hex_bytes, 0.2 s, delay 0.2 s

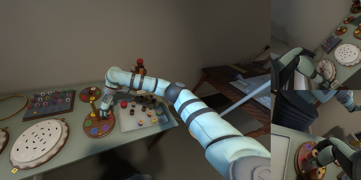R -105 441 254, 0 100 0, -44 0 -90, 20, tips 12 24 104, 20 57 105, 5 56 105. L -487 180 -24, 0 100 0, 33 -1 -95, 81, tips 13 10 103, 18 -89 104, 3 -90 105. Base. Head -20 31. Camera 519, 6 71 70, 100 -9 0

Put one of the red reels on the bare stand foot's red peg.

7FD7EF831800800800F12800800800800800800800800800800800800800800800000800800800800800800800800800800800800800800
